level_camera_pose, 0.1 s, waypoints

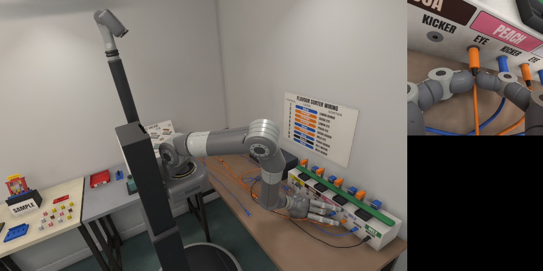R 442 845 736, 88 47 8, 32 -47 -82, 0, tips 0 -14 158, 30 104 172, 0 10 161, -30 104 172. Base. Camera 882, -6 45 89, 99 14 0
R610711434588547508532453418000t500500500i500500500m500500500r500500500 B500500500

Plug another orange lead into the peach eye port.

R613711435588546508532453418000t500507497i500494503m500490495r500494503
